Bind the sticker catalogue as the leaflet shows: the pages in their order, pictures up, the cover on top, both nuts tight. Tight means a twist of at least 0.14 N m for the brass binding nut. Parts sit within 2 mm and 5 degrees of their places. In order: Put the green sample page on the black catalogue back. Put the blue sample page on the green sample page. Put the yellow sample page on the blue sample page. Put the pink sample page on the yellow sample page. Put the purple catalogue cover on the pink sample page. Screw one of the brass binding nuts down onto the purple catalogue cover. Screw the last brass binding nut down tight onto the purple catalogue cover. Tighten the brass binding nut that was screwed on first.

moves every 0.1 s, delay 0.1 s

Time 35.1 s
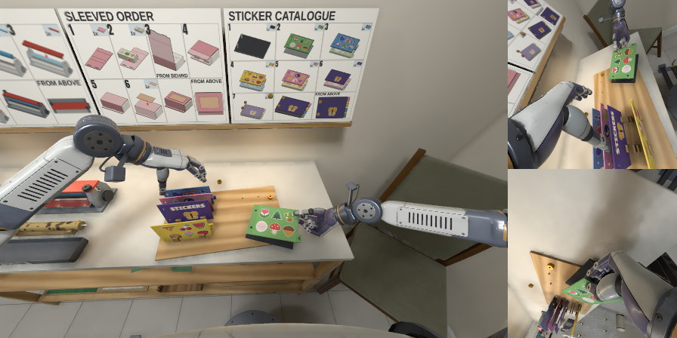C546 R539638326405516527515599492000t515540623i524552625m506553625r490542556l478542551e634563268 L449597328500600500411500455096t515512623i521394624m504394625r487393622l472396602e371577268 E497545

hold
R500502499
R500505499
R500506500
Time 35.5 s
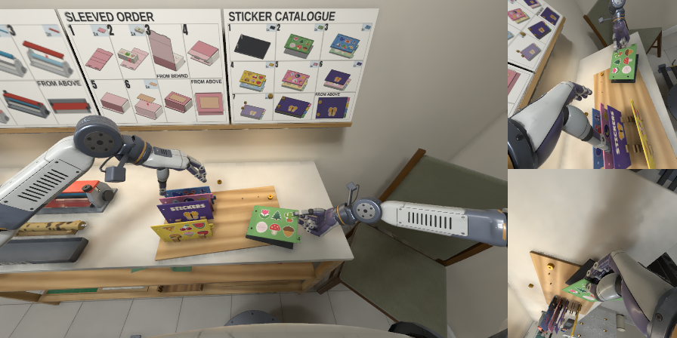C546 R539638326405516527515599492000t514539624i524551625m506553625r490542556l478542551e634563268 L449597328500600500411500455096t515512623i521394624m504394625r487393622l472396602e371578268 E497545

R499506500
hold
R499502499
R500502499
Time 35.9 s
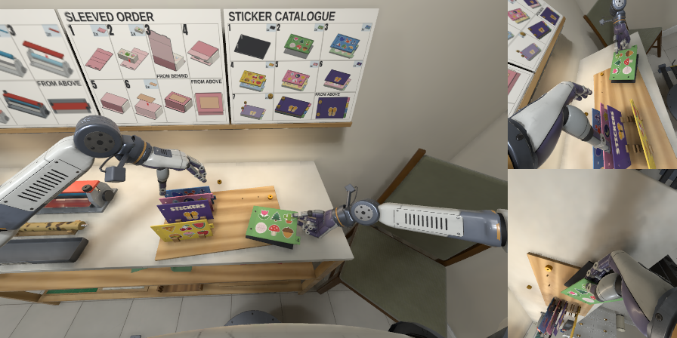C546 R539640326405516527515599492000t514539624i524552625m506553625r490542556l478542551e634564269 L449597328500600500411500455096t515512623i521394624m504394625r487393622l472396602e371578268 E497545

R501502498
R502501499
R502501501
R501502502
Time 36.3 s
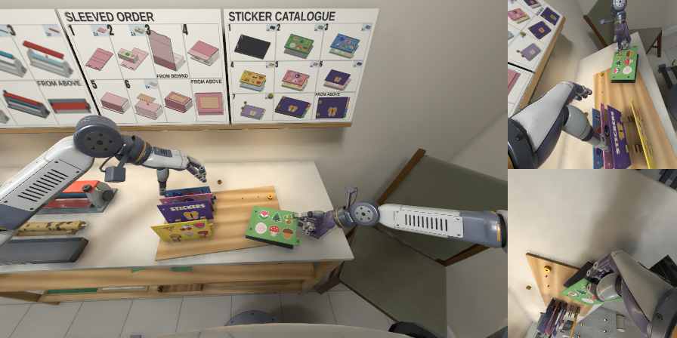C546 R539641325405516527515599492000t514540624i524552625m506553625r490542556l478542551e634564269 L449597328500600500411500455096t515512623i521394624m504394625r487393622l472396602e371578268 E497545

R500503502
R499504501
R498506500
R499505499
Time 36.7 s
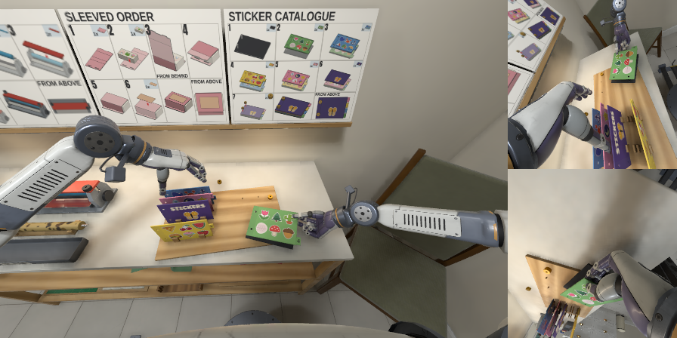C546 R539642326405516527515599492000t514540624i524552625m506553625r490542556l478542551e633564269 L449597328500600500411500455096t515512623i521394624m504394625r487393622l472396602e371578268 E497545

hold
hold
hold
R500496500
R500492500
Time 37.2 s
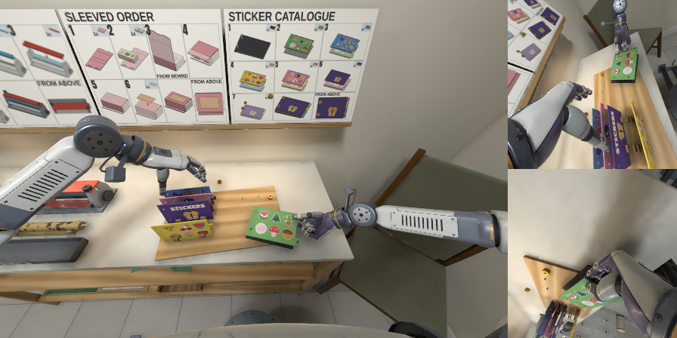C546 R539643326405516527515599492000t514540624i524552625m506553625r490542556l478542551e633565270 L449597328500600500411500455096t515512623i521394624m504394625r487393622l472396602e371578268 E497545

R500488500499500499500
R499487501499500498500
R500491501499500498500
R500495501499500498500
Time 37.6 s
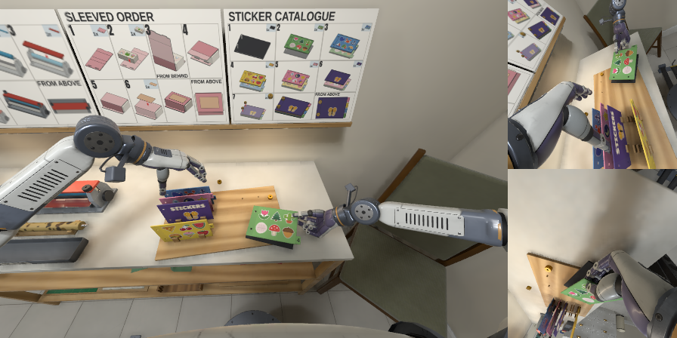C546 R539639326405518527516598491000t514540624i524552625m506553625r490542556l478542551e634563269 L449597328500600500411500455096t515512623i521394624m504394625r487393622l472396602e371578268 E497545

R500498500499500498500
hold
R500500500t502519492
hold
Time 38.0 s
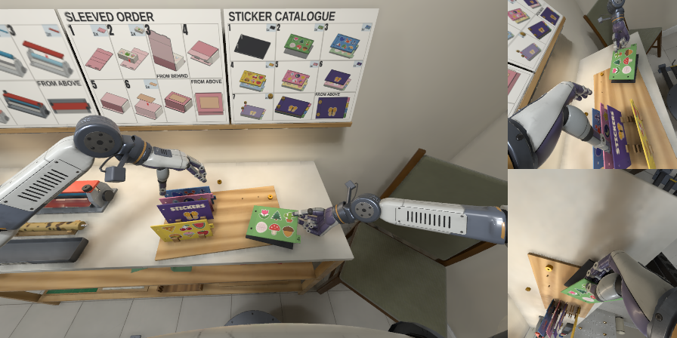C546 R539638326406521527519598490000t514540624i524552625m506553625r490542556l478542551e634562269 L449597328500600500411500455096t515512623i521394624m504394625r487393622l472396602e371578268 E497545

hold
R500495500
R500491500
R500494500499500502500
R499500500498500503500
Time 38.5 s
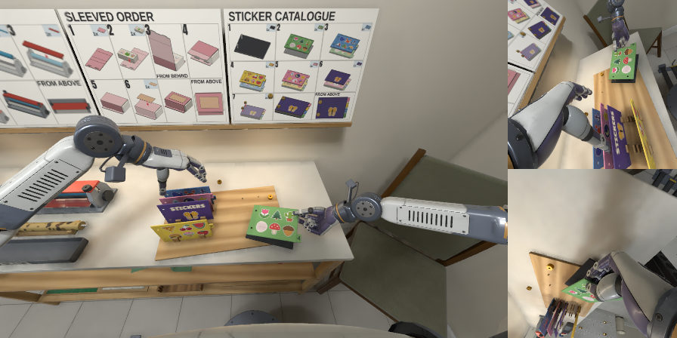C546 R539636326406521527519598490000t514540624i524552625m506553625r490542556l478542551e634561269 L449597328500600500411500455096t515512623i521394624m504394625r487393622l472396602e371578268 E497545

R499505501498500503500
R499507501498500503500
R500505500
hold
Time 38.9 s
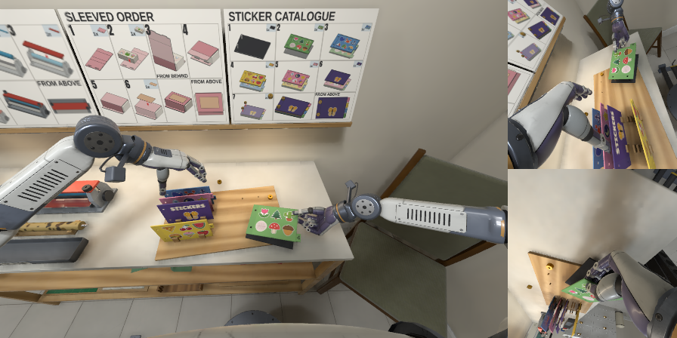C546 R539637326405518526514598487000t514540624i524552625m506553625r490542556l478542551e634563269 L449597328500600500411500455096t515512623i521394624m504394625r487393622l472396602e371578268 E497545

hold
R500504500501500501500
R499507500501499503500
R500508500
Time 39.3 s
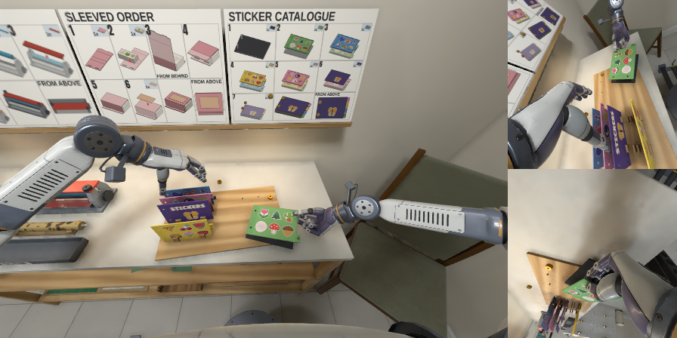C546 R539638326405517526514598487000t514540624i524552625m506553625r490542556l478542551e634563269 L449597329500600500411500455096t515512623i521394624m504394625r487393622l472396602e371578268 E497545

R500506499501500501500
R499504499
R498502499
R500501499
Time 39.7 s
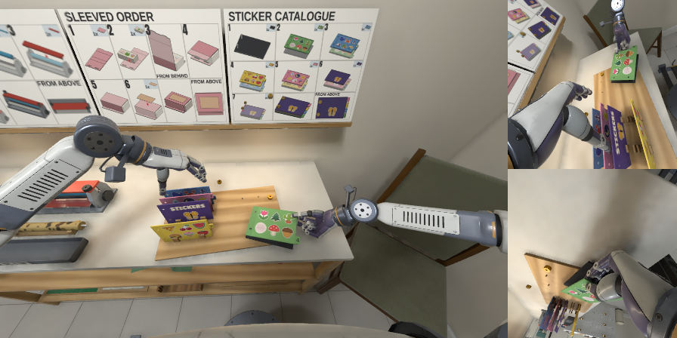C546 R539641326404514526511599488000t514540624i524552625m506553625r490542556l478542551e633565269 L449597328500600500411500455096t515512623i521394624m504394625r487393622l472396602e371578268 E497545

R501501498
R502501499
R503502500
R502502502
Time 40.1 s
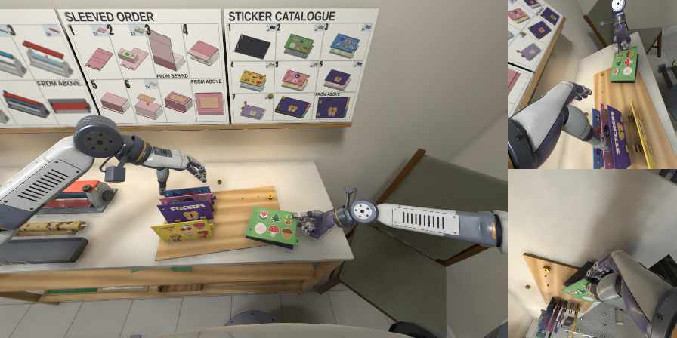C546 R539641325405514526511599488000t514540624i524552625m506553625r490542556l478542551e633565269 L449597328500600500411500455096t515512623i521394624m504394625r487393622l472396602e371578268 E497545

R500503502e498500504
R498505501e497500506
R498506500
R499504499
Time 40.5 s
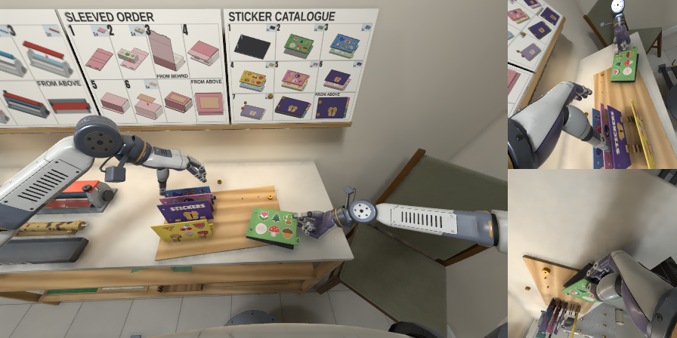C546 R539643326405514526511599488000t514540624i524552625m506553625r490542556l478542551e633566270 L449597328500600500411500455096t515512623i521394624m504394625r487393622l472396602e371578268 E497545

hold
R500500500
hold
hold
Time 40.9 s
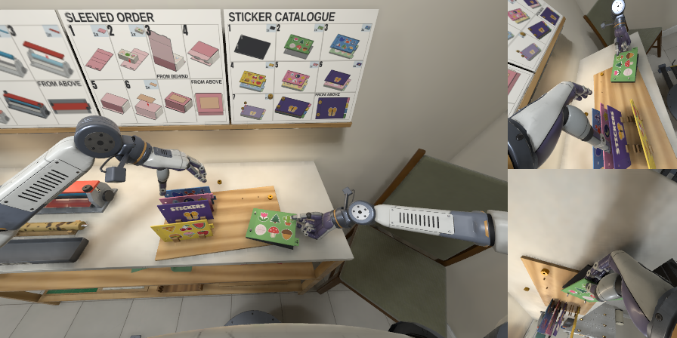C546 R539644326405514526511599488000t514540624i524552625m506553625r490542556l478542551e633566271 L449597328500600500411500455096t515512623i521394624m504394625r487393622l472396602e371578268 E497545

R499499500498499496500t501509497i499496498m500494497
R498498499497499491500t500499500i500499500m500499500
R497499500496499487500t500498500i500502500m500502500
R498501500496499485500t500496500i500504500m500504500
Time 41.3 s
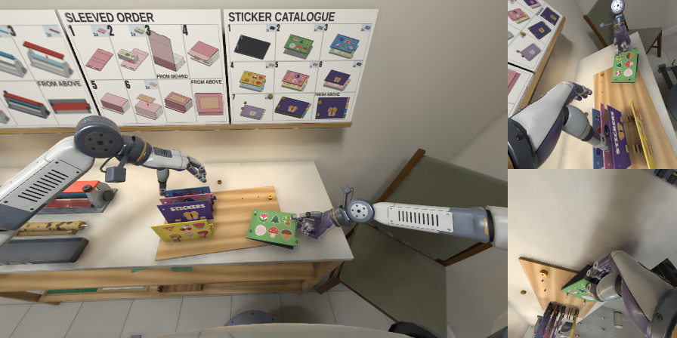C546 R538644326405520525517597486000t514538624i524552625m506553625r490542556l478542551e632564273 L449597328500600500411500455096t515512623i521394624m504394625r487393622l472396602e370578268 E497545

R501502501496498483500t500495500i500510501m500508500r500499502l500499501
R504503500495498483500t500494500i500508500r500497503l500499503
R508504500495499484500t501498500i500505500m500505500r500498506l500499503
R513505499496499484500r500499504l501499506
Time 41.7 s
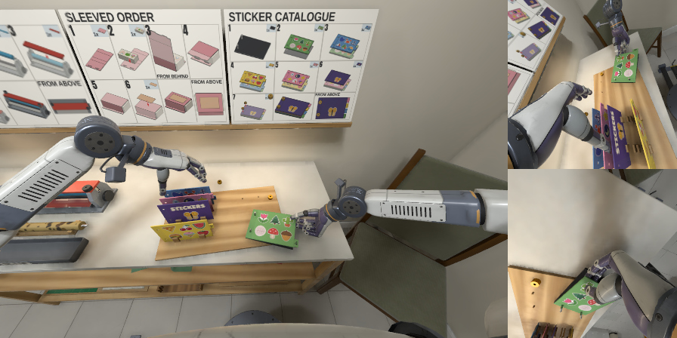C546 R539646325412543521540590481012t514533624i524560626m506560625r490541558l478541552e629559280 L449597328500600500411500455096t515512623i521394624m504394625r487393622l472396602e371578268 E497545

R520506498496499486500r500500503l501499505e498498503
R525505497497499488500r500500502e503498496
R523501497498499493500m500499500r500500502l500499502e506498491
R516496498r500500502
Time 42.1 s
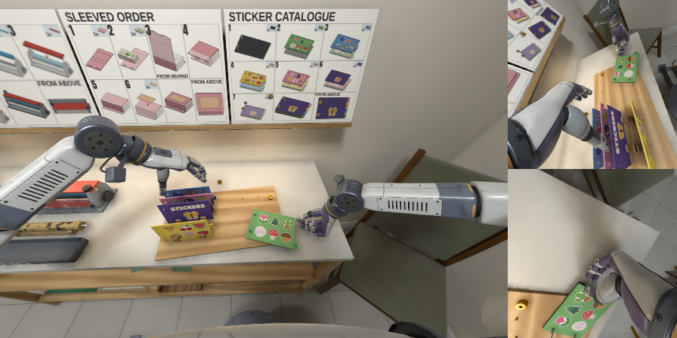C546 R547648324423561517557579477013t515533624i524561625m506562625r490540562l479540558e628558281 L449597328500600500411500455096t515512623i521394624m504394625r487393622l472396602e371578268 E497545

R508496499r500500502
Rr500500502
Rl501500501
hold
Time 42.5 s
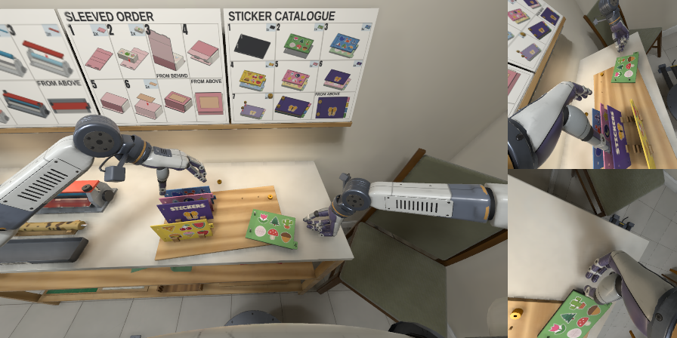C546 R552647324424563516559577477013t515533624i524561625m506561625r490540565l478539559e630557278 L449597329500600500411500455096t515512623i521394624m504394625r487393622l472396602e371577268 E497545

hold
R500500500e501503498
Re502513494
Re504518490
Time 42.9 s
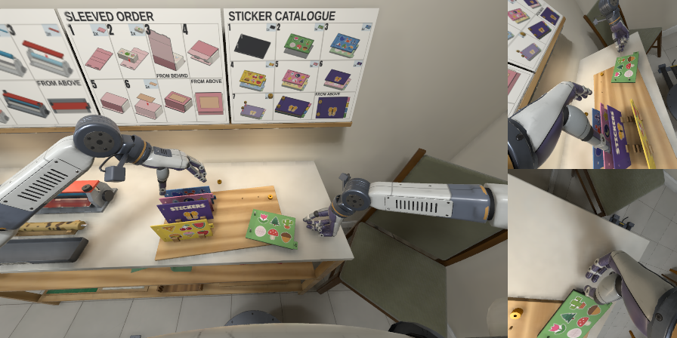C546 R552647324424563516559577477013t515533624i524561625m506561625r490540566l479539560e630557278 L449597328500600500411500455096t515512623i521394624m504394625r487393622l472396602e371578268 E497545

Re504519489
Re503517490
Re502516491
Re501517491
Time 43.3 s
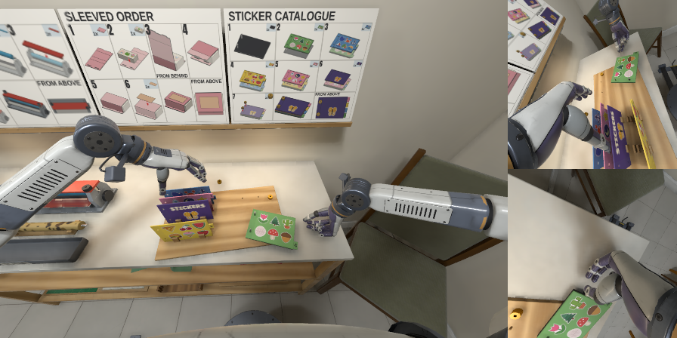C546 R552647324424563516559577477013t515533624i524561625m506561625r490540566l479539560e631565274 L449597328500600500411500455096t515512623i521394624m504394625r487393622l472396602e371577268 E497545

Re501518490
Re500518491
Re500517491
Re499518491
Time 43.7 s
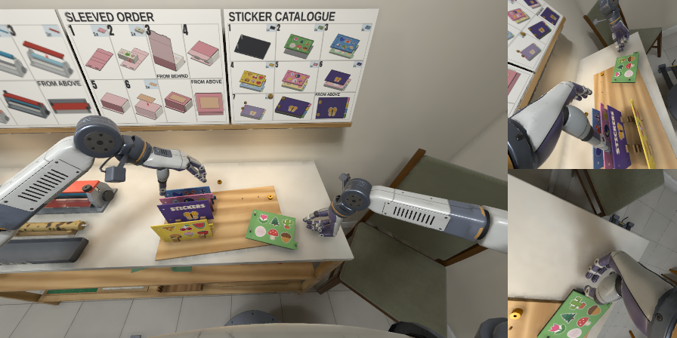C546 R552647324424563516559577476013t515533624i524561625m506561625r490540566l479539560e632572270 L449597328500600500411500455096t515512623i521394624m504394625r487393622l472396602e371578268 E497545

Re498519491
Re497519491
Re497519491
Re496519491
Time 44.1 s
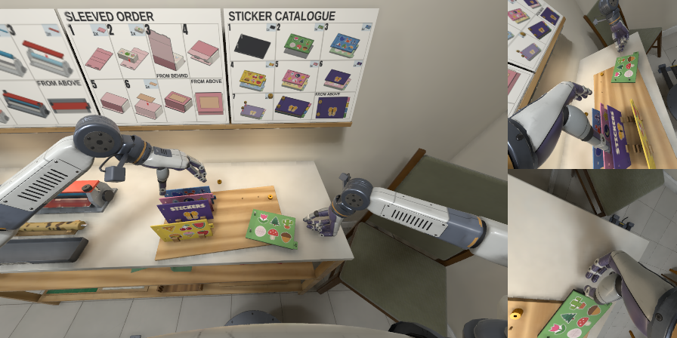C546 R552647324424563516559577477013t515533624i524561625m506561625r490540566l479539560e631580266 L449597328500600500411500455096t515512623i521394624m504394625r487393622l472396602e371577268 E497545

Re495522489
Re493524489
Re492524489
Re494517492
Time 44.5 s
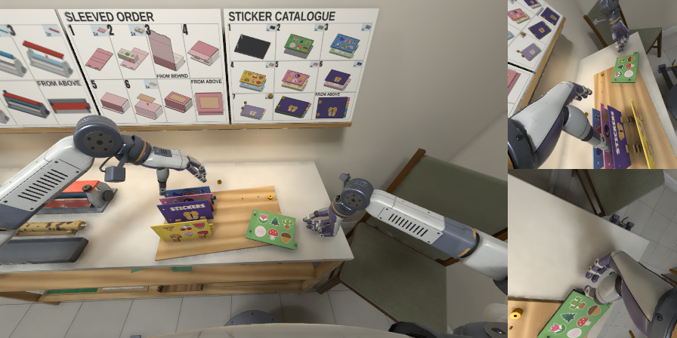C546 R552647324424563516559577477013t515533624i524561625m506561625r490540566l479539560e629589262 L449597328500600500411500455096t515512623i521394624m504394625r487393622l472396602e371578268 E497545

hold
hold
R498493501505497501500
R495486503510493502500
